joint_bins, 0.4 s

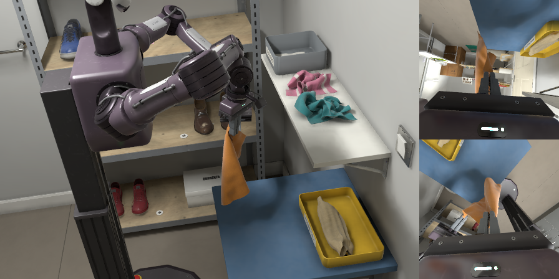R joints 127 29 -114 116 -67 34 43, 386 -73 366, -13 8 -99, -72 -69 4, 3. L joints 86 59 -115 109 -21 34 52, 408 56 247, -13 -86 -49, 99 -12 -5, 2. Torso joints 858. Base. Camera 240 -1318 1207, 4 82 -57, 99 -12 -9

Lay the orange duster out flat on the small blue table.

124 134 128 146 118 110 183 12 163 130 132 162 77 91 158 0 127 128 128 128
